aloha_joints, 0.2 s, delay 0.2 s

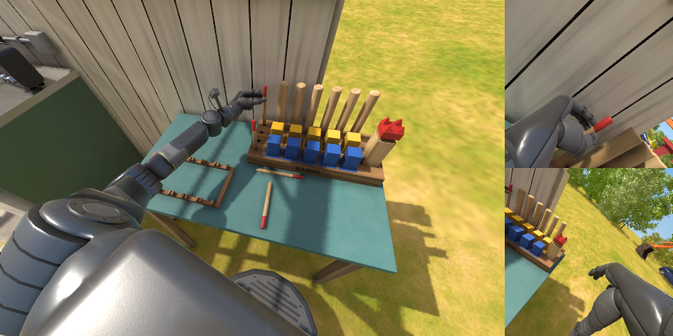R joints 67 87 -39 126 83 -67 26, 418 -332 333, 17 5 -98, 95 25 18, 96, tips 15 -12 123, 23 106 124, 6 106 125, -10 40 67, -21 39 60. L joints 29 43 -21 76 127 -10 10, 655 344 182, 62 -78 -2, -78 -62 2, 8, tips 15 -34 124, 24 -57 126, 6 -57 126, -10 -42 56, -22 -42 51. Torso joints 261. Base. Head 31 50. Camera 90 39 602, 50 33 -80, 51 -86 -3
[0.503, 0.755, -0.365, 1.319, 2.221, -0.177, 0.175, 0.09, 0.015, -0.034, 0.124, 0.024, -0.057, 0.126, 0.006, -0.057, 0.126, -0.010, -0.042, 0.056, -0.022, -0.042, 0.051, 1.162, 1.525, -0.682, 2.198, 1.456, -1.167, 0.461, 1.00, 0.015, -0.012, 0.123, 0.023, 0.106, 0.124, 0.006, 0.106, 0.125, -0.010, 0.040, 0.067, -0.021, 0.039, 0.060, 0.261, 0.000, 0.000, 0.000, 0.534, 0.876]

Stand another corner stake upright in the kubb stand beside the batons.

[0.485, 0.725, -0.338, 1.287, 2.204, -0.206, 0.139, 0.00, 0.016, -0.046, 0.121, 0.022, -0.052, 0.124, 0.006, -0.052, 0.123, -0.011, -0.042, 0.057, -0.022, -0.042, 0.051, 1.162, 1.525, -0.682, 2.198, 1.456, -1.168, 0.461, 1.00, 0.015, -0.012, 0.123, 0.023, 0.106, 0.124, 0.005, 0.106, 0.125, -0.010, 0.040, 0.067, -0.021, 0.039, 0.060, 0.261, 0.000, 0.000, 0.000, 0.533, 0.876]
